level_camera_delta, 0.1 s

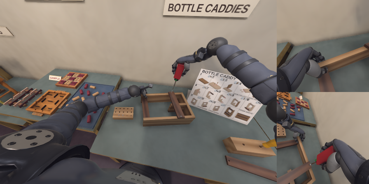R 252 352 489, -6 100 -2, -65 -3 76, 33, tips -2 22 122, 23 67 125, 5 73 126, -12 78 122, -27 68 109. L 62 566 488, 43 90 3, 6 0 -100, 13, tips 15 -31 124, 21 -58 125, 4 -59 124, -13 -60 121, -28 -60 109. Base. Head 20 47. Camera 651, 0 73 68, 100 0 0

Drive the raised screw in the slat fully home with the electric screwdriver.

R500507499500500501486t508534490i499483494m500488497r500494500l500500500 L500500500500500500487t501485495i499509497m500504498r500502499l500501500 B500500500
